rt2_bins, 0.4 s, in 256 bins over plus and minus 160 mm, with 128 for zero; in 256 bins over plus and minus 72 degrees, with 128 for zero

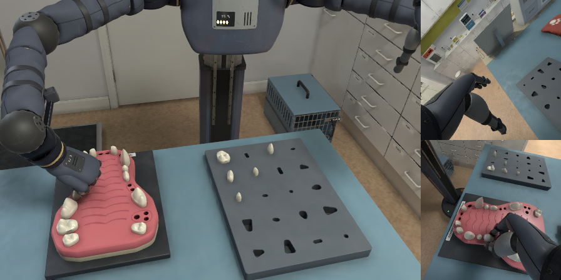R 507 -383 80, -40 -31 -86, 3 94 -35, 0, tips 16 37 124, 17 53 125, 7 43 68, -10 41 61, -22 40 55. L 546 274 325, 0 0 -100, -100 0 0, 96, tips 15 12 123, 21 -106 124, 4 -106 125, -13 -107 122, -28 -104 102. Base. Camera 1133 -159 682, -77 8 -63, 8 100 2

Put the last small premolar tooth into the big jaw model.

0 128 128 128 142 130 130 254 128 128 128 128 128 128 128 128 128 128 128 128 128 128 128 128 128 128 128 128 128 0 128 128 128 128 128 128 128 128 128 128 128 128 128 128 128 128 128 128
